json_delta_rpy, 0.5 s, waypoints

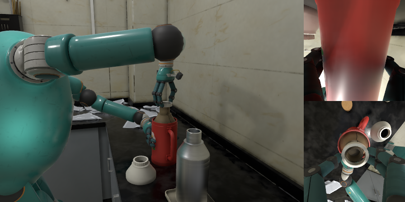R 487 -197 269, -1 0 -100, -98 -20 1, 50, tips 0 -34 145, 12 34 147, -12 33 146. L 487 -194 97, -6 -98 -17, 100 -6 0, 103, tips 0 60 146, 12 -60 147, -12 -59 147. Base. Camera -47 -880 471, 55 81 -22, 83 -56 0

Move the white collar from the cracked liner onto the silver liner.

{"right": {"position": {"x": -63.4, "y": -166.5, "z": 6.7}, "rotation": {"roll": -0.2, "pitch": 0.0, "yaw": -22.2}, "grip": 0.28, "thumb": {"thumb_x": 0.0, "thumb_y": 12.5, "thumb_z": -2.7}, "index": {"index_x": 0.0, "index_y": -10.8, "index_z": -1.9}, "middle": {"middle_x": 0.0, "middle_y": -9.6, "middle_z": -1.8}}, "left": {"position": {"x": -0.1, "y": 0.0, "z": -0.2}, "rotation": {"roll": 0.0, "pitch": -0.1, "yaw": 0.0}, "grip": 0.70, "thumb": {"thumb_x": 0.0, "thumb_y": -35.9, "thumb_z": -0.8}, "index": {"index_x": 0.0, "index_y": 31.0, "index_z": 0.2}, "middle": {"middle_x": 0.0, "middle_y": 29.6, "middle_z": 0.2}}}
